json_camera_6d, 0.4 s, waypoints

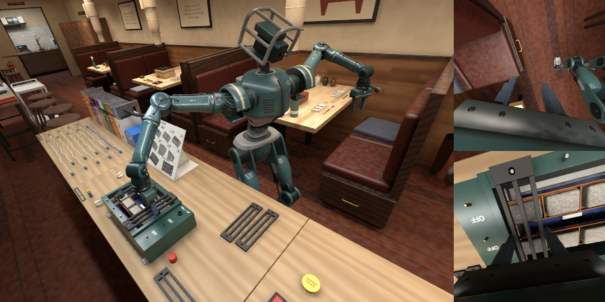R -325 248 963, 9 84 54, -72 -32 62, 58. L 773 -253 1328, 9 83 54, -95 23 -19, 52. Base. Camera 814, -9 -84 -54
{"right": {"position": [-0.325, 0.248, 0.963], "rotation": [-0.690, 0.440, -0.575, -0.718, -0.321, 0.617], "gripper": 0.058}, "left": {"position": [0.773, -0.253, 1.328], "rotation": [0.285, 0.501, -0.817, -0.954, 0.233, -0.190], "gripper": 0.052}, "base": [0.000, 0.000, 0.000]}

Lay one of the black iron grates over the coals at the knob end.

{"right": {"position": [-0.324, 0.250, 0.965], "rotation": [-0.690, 0.442, -0.573, -0.718, -0.319, 0.619], "gripper": 0.068}, "left": {"position": [0.774, -0.253, 1.329], "rotation": [0.285, 0.501, -0.817, -0.954, 0.232, -0.190], "gripper": 0.052}, "base": [0.000, 0.000, 0.000]}
